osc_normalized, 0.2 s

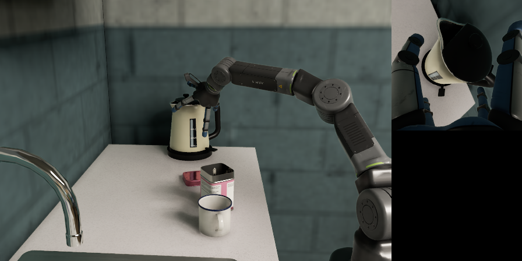R 704 -373 192, 63 -40 -66, -60 -80 -9, 150, tips 0 -86 147, 109 0 134, 0 86 147, -114 0 129. Camera 65 935 555, 42 -86 -29, -90 -44 0

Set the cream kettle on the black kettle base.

[-0.172, 0.105, 0.107, 0.000, 0.000, 0.000, -1.00, 0.000, 0.000, 0.000, -0.007, 0.000, 0.006, 0.000, 0.000, 0.000, 0.000, 0.000, 0.000]
